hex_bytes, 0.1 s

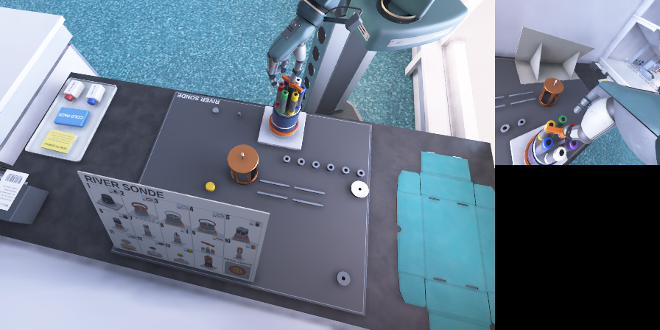R 83 472 412, 8 98 -17, -93 1 -36, 18, tips 15 24 124, 15 70 125, 6 43 74. Base. Camera 732, -2 93 36, 100 2 0

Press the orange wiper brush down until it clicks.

8088007D5800800800D30800800800800800800800800800800800800
